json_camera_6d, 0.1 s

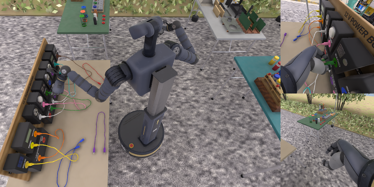R 144 -529 1514, -56 58 59, -28 -80 53, 13, tips 15 27 124, 16 67 126, 6 43 74, -10 40 66, -22 39 60. L -676 -6 1258, -73 34 59, -12 -92 38, 2, tips 15 -35 124, 17 -58 126, 7 -45 63, -10 -43 56, -22 -42 51. Base. Camera 2057, 6 -56 -82
{"right": {"position": [0.144, -0.529, 1.514], "rotation": [-0.780, -0.129, -0.612, -0.279, -0.804, 0.525], "gripper": 0.013, "thumb": [0.015, 0.027, 0.124], "index": [0.016, 0.067, 0.126], "middle": [0.006, 0.043, 0.074], "ring": [-0.010, 0.040, 0.066], "little": [-0.022, 0.039, 0.060]}, "left": {"position": [-0.676, -0.006, 1.258], "rotation": [-0.668, -0.206, -0.715, -0.124, -0.917, 0.380], "gripper": 0.002, "thumb": [0.015, -0.035, 0.124], "index": [0.017, -0.058, 0.126], "middle": [0.007, -0.045, 0.063], "ring": [-0.010, -0.043, 0.056], "little": [-0.022, -0.042, 0.051]}, "base": [0.000, 0.000, 0.000]}

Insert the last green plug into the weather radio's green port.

{"right": {"position": [0.142, -0.529, 1.514], "rotation": [-0.781, -0.129, -0.611, -0.279, -0.803, 0.526], "gripper": 0.013, "thumb": [0.015, 0.027, 0.124], "index": [0.016, 0.067, 0.125], "middle": [0.006, 0.043, 0.074], "ring": [-0.010, 0.040, 0.066], "little": [-0.021, 0.039, 0.060]}, "left": {"position": [-0.683, -0.007, 1.259], "rotation": [-0.668, -0.185, -0.721, -0.152, -0.914, 0.375], "gripper": 0.000, "thumb": [0.020, -0.058, 0.115], "index": [0.020, -0.034, 0.115], "middle": [0.007, -0.045, 0.062], "ring": [-0.010, -0.043, 0.055], "little": [-0.022, -0.042, 0.051]}, "base": [0.000, 0.000, 0.000]}
